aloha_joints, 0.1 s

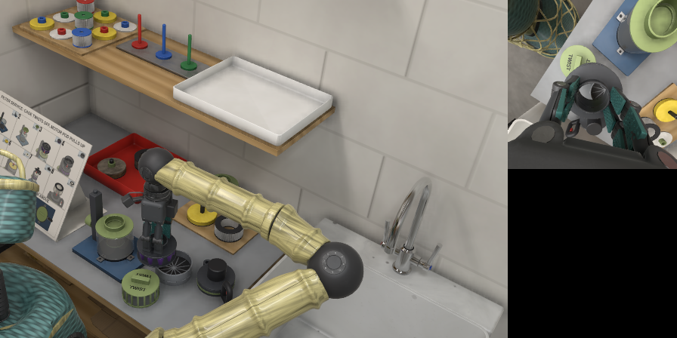R joints 126 48 84 130 -58 -92 -18, 484 -119 165, 1 0 -100, 99 15 1, 53. Torso joints 398. Base. Camera -576 -673 1261, 78 23 -58, 35 -93 10
[2.204, 0.844, 1.474, 2.262, -1.014, -1.601, -0.317, 0.47, 0.398, 0.000, 0.000, 0.000]

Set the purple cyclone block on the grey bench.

[2.201, 0.955, 1.459, 2.333, -1.034, -1.626, -0.352, 0.41, 0.399, 0.000, 0.000, 0.000]
